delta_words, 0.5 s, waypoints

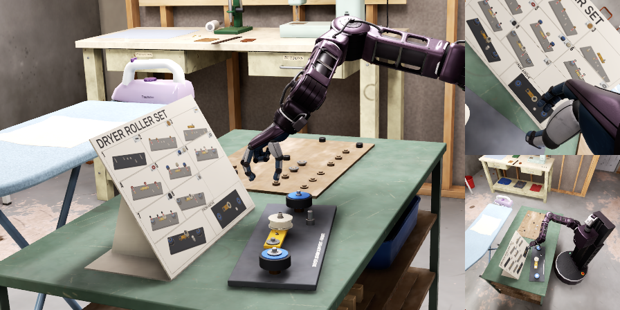R 45 498 1604, 0 100 0, -98 0 21, 39, tips 12 13 105, 20 66 105, 5 65 105, -8 34 55, -18 33 50. Base. Camera 609, -1 27 96, 100 5 0

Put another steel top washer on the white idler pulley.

R left 8 up 9 away 207 tipaway 0t500500500i500500500m500500500r500500499l500500499 B500500500
